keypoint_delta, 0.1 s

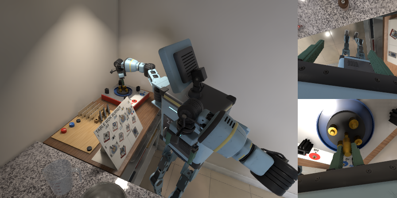R -173 777 1451, 20 98 5, -22 0 97, 21. L 177 538 463, 0 100 0, -65 0 76, 110. Base. Camera 1825, 5 54 84, 99 -10 0

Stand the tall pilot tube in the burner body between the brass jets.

R500501499497500510501500491 L500500500 B500500500
